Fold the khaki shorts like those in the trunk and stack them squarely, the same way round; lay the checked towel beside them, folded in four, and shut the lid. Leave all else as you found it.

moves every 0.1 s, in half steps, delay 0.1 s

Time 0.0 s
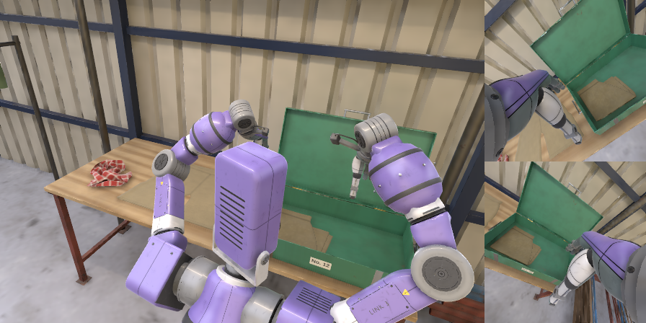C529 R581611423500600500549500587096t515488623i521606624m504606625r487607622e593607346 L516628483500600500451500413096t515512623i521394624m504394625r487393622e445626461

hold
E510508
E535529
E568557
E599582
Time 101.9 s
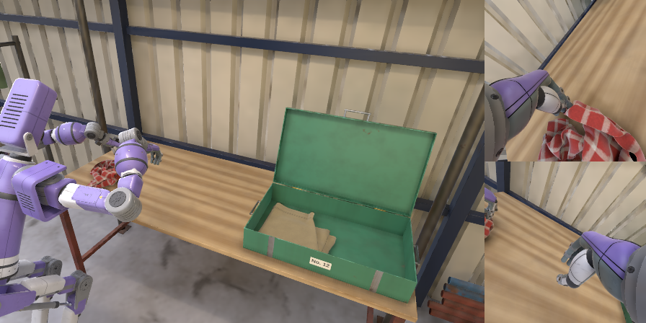C529 R399674550495599512543491590028t515525624i521569625m504569625r487570622e404660454 L337707621502600503418504443000t514443619i522453625m504451625r487453622e241671597

L492440500504498499500
L492438500504496499500
L492438502505496496500
L492440502505496496500
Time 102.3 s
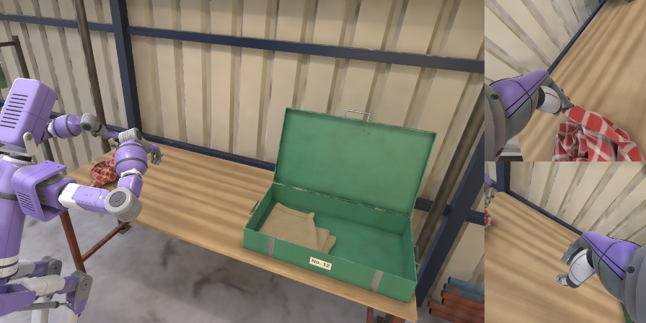C529 R399674550495599512543491590028t515525624i521569625m504569625r487570622e404660454 L335695621504600506419506442000t514443619i522453625m504451625r487453622e240666597

L492440502504496499500e500466500
L492438502504496499500e498462499
L492438502503496497500
L492440502503496497500
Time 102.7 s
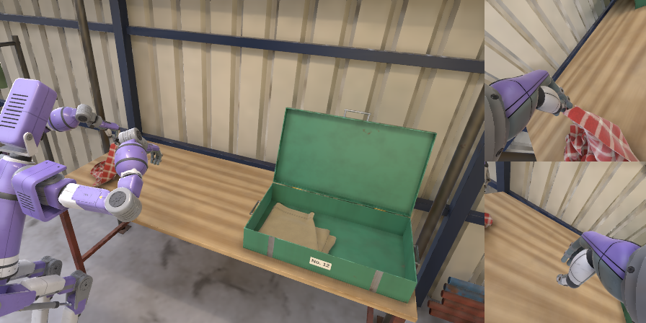C529 R399674550495599512543491590028t515525624i521569625m504569625r487570622e404660454 L334682622506599509421510440000t514443619i522453625m504451625r487453622e240660597

L493442504504498499500
L493440504506498498500
L495438504505496496500
L494440502505496496500
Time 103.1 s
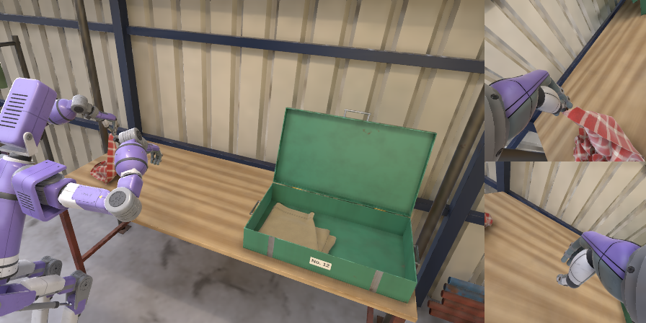C529 R399674550495599512543491590028t515525624i521569625m504569625r487570622e404659454 L332669623507599513422514439000t514443619i522453625m504451625r487453622e240654597

L492440502505496496500
L493442504505496495500e500466494
L493438506507496494500
L493440506507496496500
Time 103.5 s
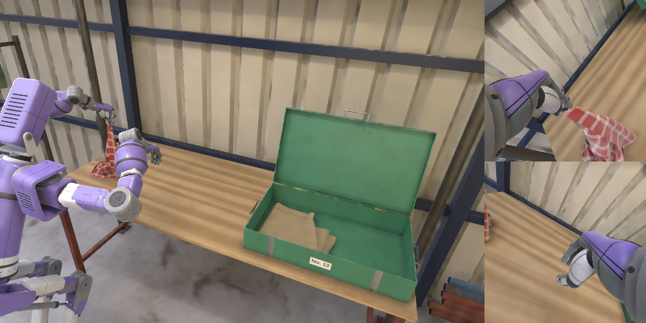C529 R399674550495599512543491590028t515525624i521569625m504569625r487570622e404660454 L331656624510598517425518437000t514443619i522453625m504451625r487453622e240647596

L493440506505496496500
L493440506505496496500
L493440504505496496500
L495440504505496496500
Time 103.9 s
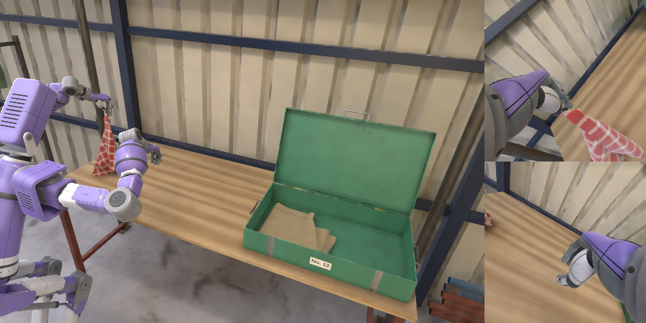C529 R399674550495599512543491590028t515525624i521569625m504569625r487570622e404660454 L329643625513597521427524435000t514443619i522453625m504451625r487453622e241641594

L495440505505496496500
L494438508507496496500
L494440508507498496500
L493440506505496496500e506464484
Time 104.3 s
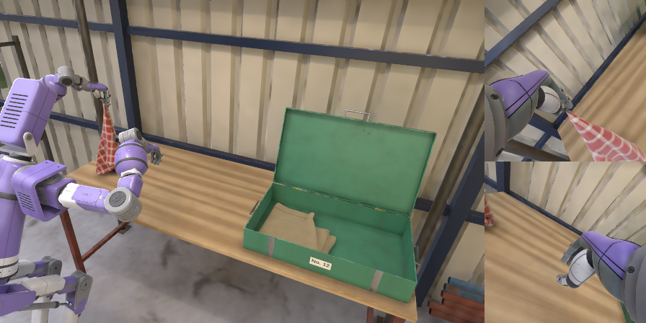C529 R399674550495599512543491590028t515525624i521569625m504569625r487570622e404660454 L328628627515595526430529434000t514443619i522453625m504451625r487453622e244633591

L495444505505496496500
L497454505505498496500
L497468505503498497500
L499486502
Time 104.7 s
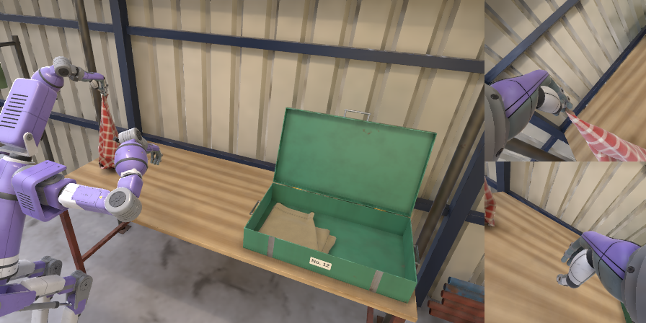C529 R399674550495599512543491590028t515525624i521569625m504569625r487570622e404660454 L327618628517594529432532434000t514443619i522453624m504451625r487453622e246628589

L500496500
hold
hold
hold
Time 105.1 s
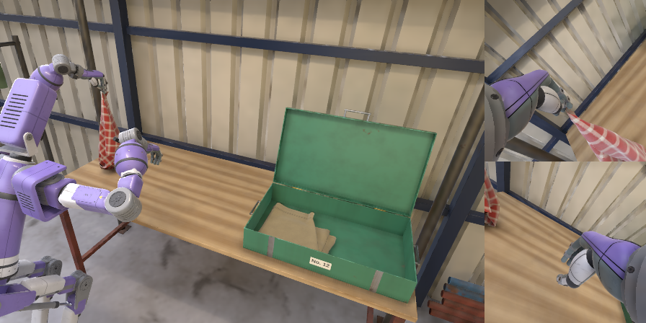C529 R399674550495599512543491590028t515525624i521569625m504569625r487570622e404660454 L327616628517594530433533434000t514443619i522453624m504451625r487453622e246627589

hold
hold
hold
hold
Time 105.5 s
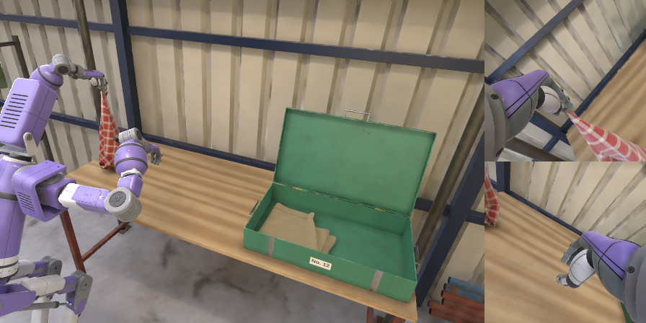C529 R399674550495599512543491590028t515525624i521569625m504569625r487570622e404660454 L327616628517594530433533434000t514443619i522453624m504451625r487453622e246627589

hold
hold
hold
hold
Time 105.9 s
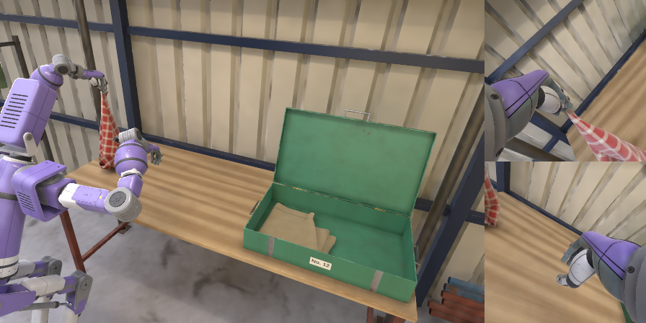C529 R399674550495599512543491590028t515525624i521569625m504569625r487570622e404660454 L327616628517594530433533434000t514443619i522453624m504451625r487453622e246627589

hold
hold
hold
hold
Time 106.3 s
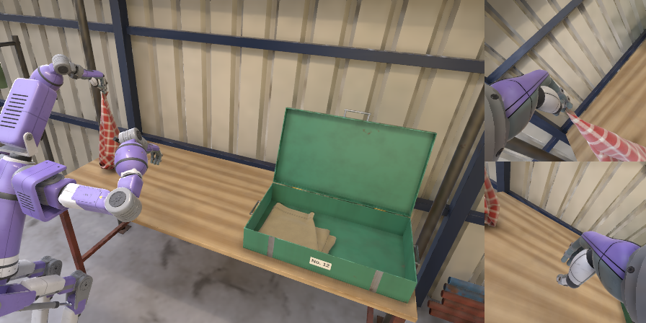C529 R399674550495599512543491590028t515525624i521569625m504569625r487570622e404660454 L327616628517594530433533434000t514443619i522453624m504451625r487453622e246627589

hold
hold
hold
hold
hold
